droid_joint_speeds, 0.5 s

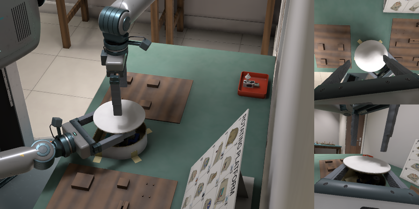R joints 51 46 -76 111 -4 11 -116, 587 1 86, 31 95 0, 95 -31 0, 114. L joints 104 19 -94 98 -77 88 -67, 578 21 161, 0 0 -100, 56 -83 0, 128. Torso joints 616. Base. Camera 1410 -852 1093, -48 61 -63, 79 61 -2

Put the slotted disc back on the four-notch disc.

[-0.02, 0.00, 0.01, -0.01, -0.01, 0.01, -0.01, 0.13, 0.00, 0.00, 0.00, 0.00, 0.00, 0.00, 0.00, 0.00, 0.000, 0.000, 0.000, 0.000]
